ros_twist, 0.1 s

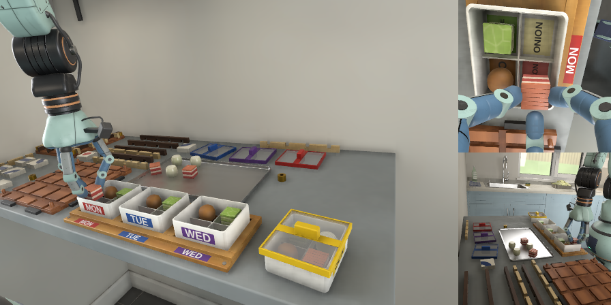R 229 211 922, 0 -1 -100, -98 18 0, 22, tips 0 -21 147, 18 12 147, -13 8 145. Base. Camera 63 -368 1146, 66 67 -34, 68 -73 -11

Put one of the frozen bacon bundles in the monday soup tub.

twist: {linear: {x: 0.000, y: 0.000, z: 0.000}, angular: {x: 0.00, y: 0.00, z: 0.00}}
gripper: {position: 0.007}
thumb: {thumb_x: 0.000, thumb_y: 0.000, thumb_z: 0.000}
index: {index_x: 0.000, index_y: 0.000, index_z: 0.000}
middle: {middle_x: 0.000, middle_y: 0.000, middle_z: 0.000}
cmd_vel: {linear: {x: 0.000, y: 0.000}, angular: {z: 0.00}}
